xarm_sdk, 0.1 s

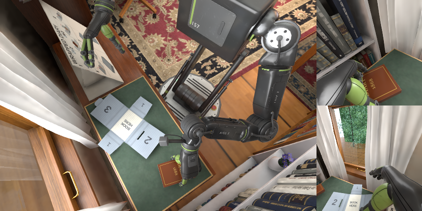R 429 -153 304, 24 60 -76, 97 -18 17, 96, tips 15 -12 123, 21 106 124, 4 106 125, -13 107 122, -28 104 102. L 531 261 65, 27 -16 -95, -53 -85 -1, 56, tips 15 3 125, 14 -92 126, 6 -44 63, -10 -41 57, -22 -41 51. Base. Camera 601 245 798, -28 -28 -92, -67 75 -2
right.set_servo_cartesian([428.7, -153.2, 304.2, 167.5, -38.6, 87.6])
right.set_gripper_position(850)
right.move_thumb(15.0, -12.1, 123.1)
right.move_index(21.1, 105.7, 124.2)
right.move_middle(4.0, 106.4, 125.3)
right.move_ring(-12.5, 106.7, 121.6)
right.move_little(-28.1, 104.4, 102.2)
left.set_servo_cartesian([530.8, 261.2, 64.9, -179.4, -18.1, -32.4])
left.set_gripper_position(496)
left.move_thumb(14.9, 2.9, 124.8)
left.move_index(14.4, -92.0, 125.5)
left.move_middle(6.2, -44.2, 63.2)
left.move_ring(-9.8, -41.5, 56.9)
left.move_little(-21.8, -41.2, 51.2)
base.move(0.0, 0.0, 0.0)

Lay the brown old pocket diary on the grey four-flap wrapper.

right.set_servo_cartesian([428.7, -153.6, 304.1, 167.5, -38.6, 87.5])
right.move_thumb(14.9, -12.0, 123.1)
right.move_index(21.1, 105.6, 124.2)
right.move_middle(3.9, 106.3, 125.3)
right.move_ring(-12.6, 106.7, 121.6)
right.move_little(-28.1, 104.3, 102.2)
left.set_servo_cartesian([530.2, 242.9, 73.3, -179.4, -18.3, -40.9])
left.set_gripper_position(363)
left.move_thumb(15.3, -14.4, 126.1)
left.move_index(15.5, -73.5, 125.7)
left.move_middle(6.2, -44.6, 62.5)
left.move_ring(-10.3, -42.3, 56.2)
left.move_little(-21.3, -40.7, 51.4)
base.move(0.0, 0.2, 0.0)
